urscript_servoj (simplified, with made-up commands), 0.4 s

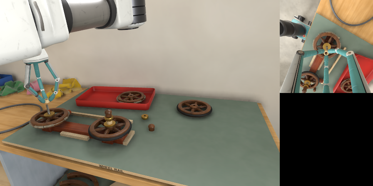R joints 95 15 -91 100 -87 89 -93, 410 84 142, 0 0 -100, 100 -4 0, 14, tips 0 -14 198, 11 6 198, -12 6 198. Torso joints 377. Base. Camera -73 -492 415, 86 34 -38, 35 -94 -6
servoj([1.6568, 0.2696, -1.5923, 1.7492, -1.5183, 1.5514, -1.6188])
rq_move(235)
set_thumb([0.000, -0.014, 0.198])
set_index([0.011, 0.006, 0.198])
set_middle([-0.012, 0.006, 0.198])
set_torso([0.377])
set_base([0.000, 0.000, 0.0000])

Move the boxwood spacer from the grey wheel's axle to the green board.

servoj([1.7072, 0.5164, -1.5725, 1.9134, -1.4656, 1.5848, -1.6985])
rq_move(255)
set_thumb([0.000, -0.008, 0.196])
set_index([0.001, 0.001, 0.194])
set_middle([-0.002, 0.001, 0.195])
set_torso([0.375])
set_base([0.000, 0.000, 0.0001])
